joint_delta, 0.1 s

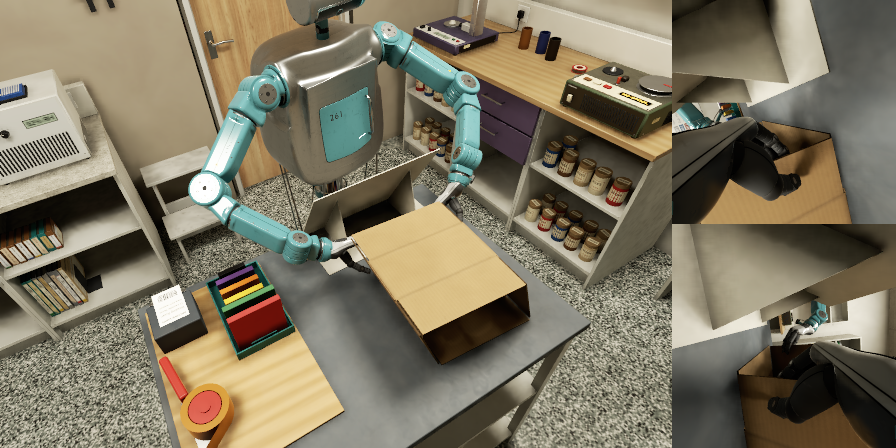R joints 21 57 -43 93 132 -34 -130, 465 -234 76, 64 30 -71, -9 94 32, 9, tips 15 32 124, 22 58 126, 4 55 125. L joints 61 31 -83 82 92 -31 -119, 538 38 76, 75 -33 -58, 58 76 31, 13, tips 16 -31 124, 21 -61 125, 4 -58 125. Torso joints 411. Base. Camera 1026 -753 972, -58 43 -69, 65 76 -7

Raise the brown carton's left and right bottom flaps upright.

R500500500500500500500492t500504500i500494500m500496500 L500500500500500500500493t500497500i500504500m500505500 B500500500
